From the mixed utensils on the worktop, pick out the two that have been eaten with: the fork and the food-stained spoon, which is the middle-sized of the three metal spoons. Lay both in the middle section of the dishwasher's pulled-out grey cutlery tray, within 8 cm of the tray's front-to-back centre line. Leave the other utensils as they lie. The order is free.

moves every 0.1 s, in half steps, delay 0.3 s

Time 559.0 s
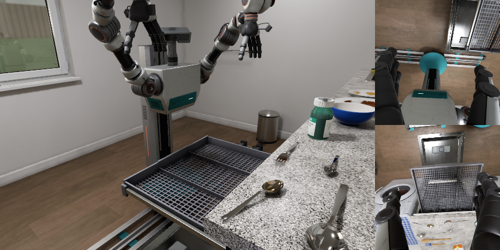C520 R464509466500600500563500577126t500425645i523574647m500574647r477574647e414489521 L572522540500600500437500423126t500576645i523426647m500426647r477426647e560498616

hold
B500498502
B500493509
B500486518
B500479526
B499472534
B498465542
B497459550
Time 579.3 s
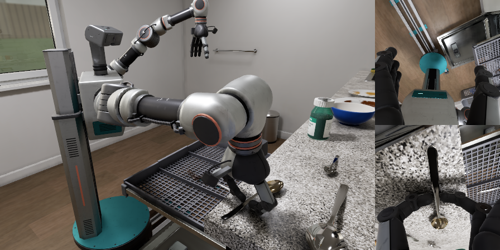C520 R531584353513598515441495581010t500484629i523603629m500511630r477603629e458541394 L518522576500600500535500406126t500576645i523426647m500426647r477426647e446499604

Rt500503497i500496504m500494495r500496504
Rt500505496i500494505m500490493r500494505
Rt500507496i500494505m500490493r500494505
R500498500i500494505m500490495r500494505
R500492500t500504499i500494505m500495499r500494505
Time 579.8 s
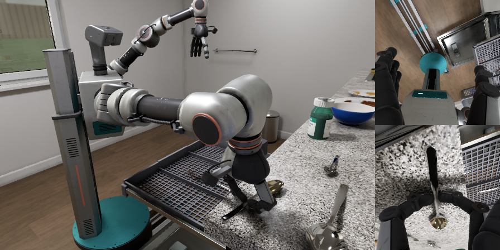C520 R531584353513598515441495581004t500486629i523602629m500508630r477602629e458540394 L518522576500600500535500406126t500576645i523426647m500426647r477426647e446499604

R498484501t500501500i500493505m500497499r500493505
R497468505i500499501r500499501
R495454509500502500500i500502498r500502498
R493444519500508500500i500502498r500502498
R493442535500514500500i500502498r500502498
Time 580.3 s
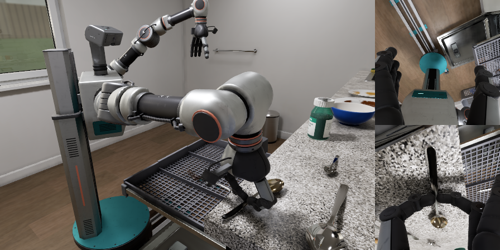C520 R530582353513598515441495581000t500487628i523593637m500506630r477593637e458539394 L518523576500600500535500406126t500576645i523426647m500426647r477426647e446499604

R495454559503522500500e451476491
R498472579503530500500
R500490591503536500500
R502500597503538500500
R502502600504536499500
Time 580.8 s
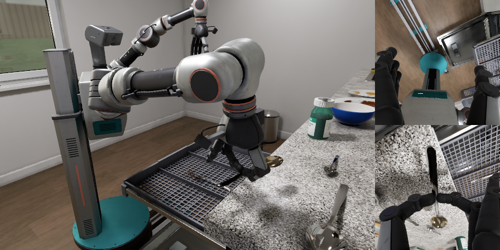C520 R529568362514598514451495587001t500487628i523591639m500506630r477591639e451532394 L518522576500600500535500406126t500576645i523426647m500426647r477426647e446499604

R502502600504536499500
R502504600504536499500
R505504600504536499500
R505504600504536499500
R505502600504536499500
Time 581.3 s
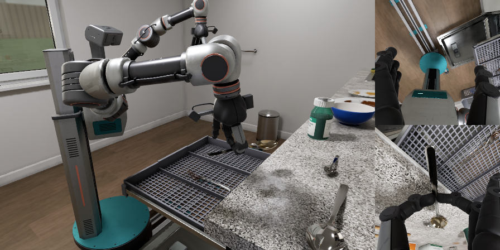C520 R529567387518598509483494598001t500487628i523591639m500506630r477591639e438526393 L518522576500600500535500406126t500576645i523426647m500426647r477426647e446498604

R503502601504536499500
R502506600503536500500
R504514598503538500500
R505528594504538499500e525470524
R504548580503536497500
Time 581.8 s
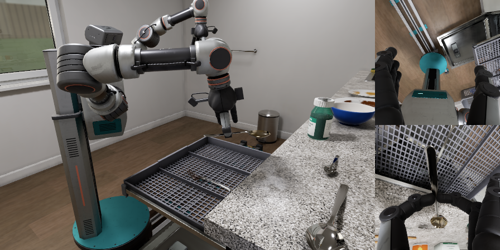C520 R530568414522598504517492598001t500487628i523591639m500506630r477591639e436518397 L518522576500600500535500406126t500576645i523426647m500426647r477426647e446498604

R503570563503536497500
R502586540503534497500
R502596522503532497500
R500602510502520499500
R500602503502508499500
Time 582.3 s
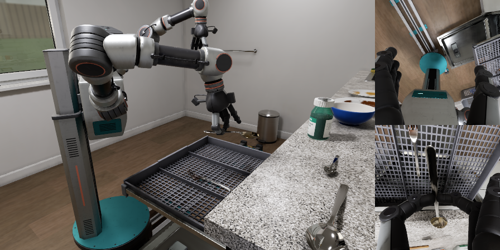C520 R530579437523597497550491586001t500487628i523591639m500506630r477591639e442508404 L518522576500600500535500406126t500576645i523426647m500426647r477426647e446499604

R500592500
R500580500
R500566500500500500500
R500552500e522526492
R500538500
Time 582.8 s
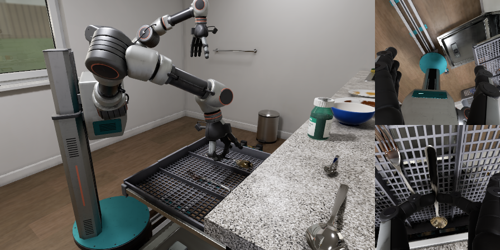C520 R531605440523597495563489577001t500487628i523591639m500506630r477591639e453511406 L518522576500600500535500406126t500576645i523426647m500426647r477426647e446499604

R499526498
R500512500
R500502500
hold
hold
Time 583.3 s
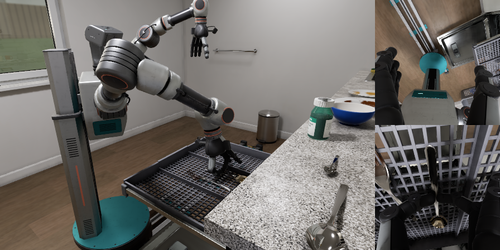C520 R531619440523597495563489577001t500487628i523591639m500506630r477591639e458517404 L518522576500600500535500406126t500576645i523426647m500426647r477426647e446499604

Ri500504497m500498499r500504497
R500498500t500501500i500502499m500499500r500502499
R500496500t500499500i500501500m500501500r500501500
R500494500t500498500m500502500
R500488500t500497500i500499501m500503500r500499501
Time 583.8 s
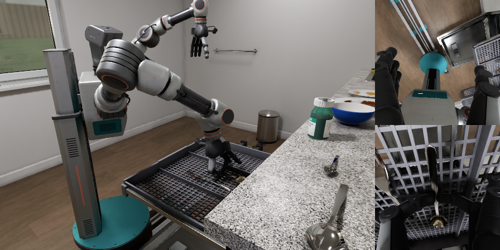C520 R531619440523597495563489577001t500487628i523591638m500506630r477591638e459517404 L518522576500600500535500406126t500576645i523426647m500426647r477426647e446499604

R500478500t500497500m500503500
R500464500t500494500i500502498m500507500r500502498
R498452501t500489501i500507495m500513501r500507495
R497440503i500508493m500513500r500508493
R492428506t500494501i500509493m500510501r500509493
